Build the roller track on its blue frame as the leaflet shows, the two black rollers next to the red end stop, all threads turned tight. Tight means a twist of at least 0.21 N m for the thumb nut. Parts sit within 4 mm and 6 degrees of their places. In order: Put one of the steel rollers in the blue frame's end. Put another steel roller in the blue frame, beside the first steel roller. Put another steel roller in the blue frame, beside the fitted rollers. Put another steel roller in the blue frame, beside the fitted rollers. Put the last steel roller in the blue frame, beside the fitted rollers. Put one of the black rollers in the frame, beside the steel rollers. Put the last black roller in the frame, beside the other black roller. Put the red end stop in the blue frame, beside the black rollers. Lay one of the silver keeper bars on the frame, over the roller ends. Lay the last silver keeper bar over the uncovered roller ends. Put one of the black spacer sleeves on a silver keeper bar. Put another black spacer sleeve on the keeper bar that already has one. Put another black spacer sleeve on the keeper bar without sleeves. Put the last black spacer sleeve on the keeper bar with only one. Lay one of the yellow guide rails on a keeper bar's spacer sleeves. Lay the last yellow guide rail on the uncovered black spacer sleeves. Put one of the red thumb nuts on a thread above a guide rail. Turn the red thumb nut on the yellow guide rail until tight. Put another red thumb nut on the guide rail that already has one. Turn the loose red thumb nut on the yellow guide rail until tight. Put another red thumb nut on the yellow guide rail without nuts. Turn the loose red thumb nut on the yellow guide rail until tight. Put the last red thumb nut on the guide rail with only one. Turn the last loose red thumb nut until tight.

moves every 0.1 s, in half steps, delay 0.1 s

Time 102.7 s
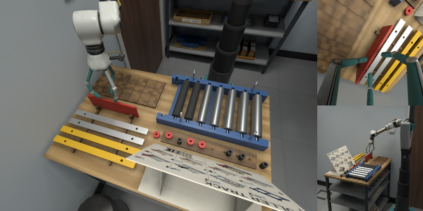C555 R437638364494599484468483407054t500484699i537521700m463521699e460526457

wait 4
R504514498
R504532494
R505546492
R503546492
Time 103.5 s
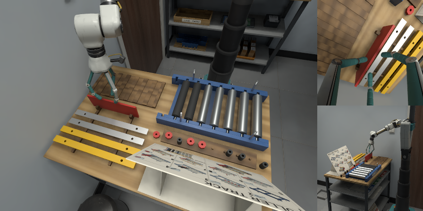C555 R437641363495599484468483407054t500484699i537521700m463521699e461527456

R501538494
R500528498
R502516498
hold
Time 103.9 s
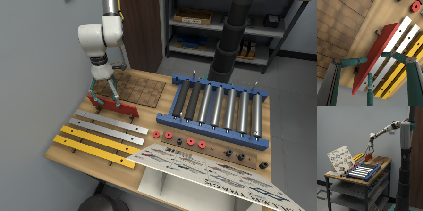C555 R437648362495599484468483407054t500484699i537521700m463521699e463532453

hold
hold
Rt500507500i490495500m509495500
Rt500512497i491495500
Rt500512497i491495500m509495500
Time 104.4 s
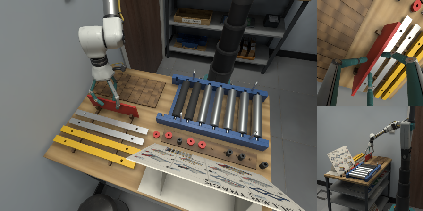C555 R437649362494599484468483407050t500486699i535520700m465520699e463532452

Rt500512496i493496500m507496500
Rt500510497i495497500
Rt500510497i495496500m505496500
R504496502t500511496i493493499m506494499
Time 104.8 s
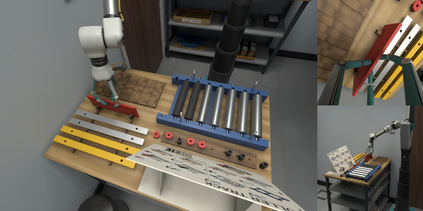C555 R437649362494599484468483407028t500499696i525516700m475516700e463532452

Rt500512495i491490498m508491499
Rt500513494i491488497m509488498
Rt500514494i493486497m508487497
Ri494485497m506486497
hold
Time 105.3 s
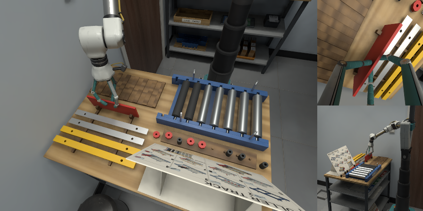C555 R437649362494599484468483407025t500500696i523516700m477515701e463532452

hold
R504474502
R504450502500498500500
R506412503500486500500
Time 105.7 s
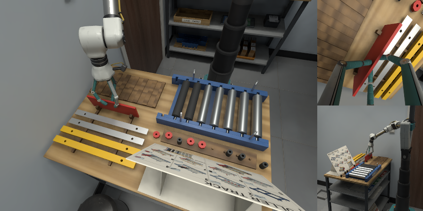C555 R437649362494599484468483407024t500500696i524515700m477515701e463532452

R514388505500466500500e483450535
R545386510500434500500e481450538
R579408517500410500500e484458543
R612450524500404500500e489476537
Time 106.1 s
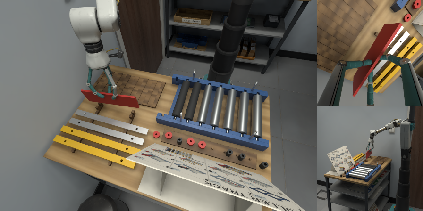C555 R439633362497598483484482403024t500500696i524515700m477515701e459524459

R628486527500408500500
R638514528500416500500
R640522526500418500500
R642522526500420498500
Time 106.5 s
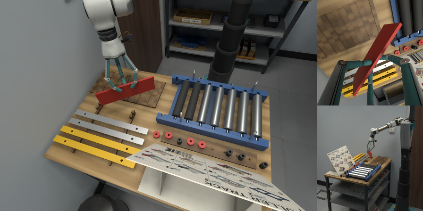C555 R460628366506598483538482409024t500500696i524514700m477515701e458522464

R642522528502420498500e503506484
R642522528502422498500e506506476
R636522526500424500500e509508469
R617518522500434500500e511510467
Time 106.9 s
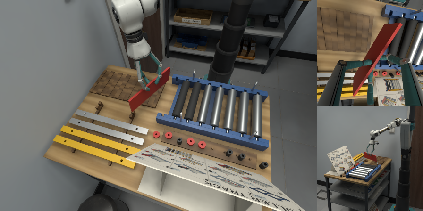C555 R484633371513598489576483437024t500500696i524514700m477515701e458523462

R593516518500448500500
R557508513500470498500
R528502506500486498500
hold
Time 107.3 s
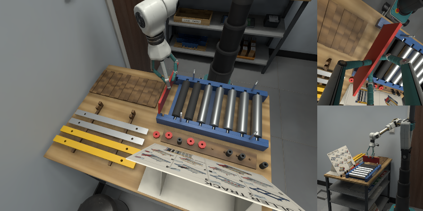C555 R502636375516598494592483466024t500500696i524514700m477515701e460525457

hold
hold
R500510504497500494500
R497522506493502487500
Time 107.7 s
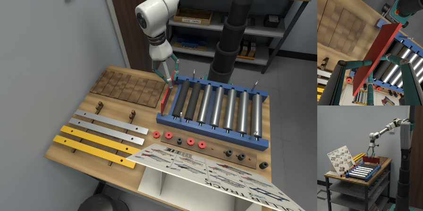C555 R502636375517598494593482467024t500500696i524514700m477515701e460525457

R496534506
R500536504
R504536500498500498500
R504534500
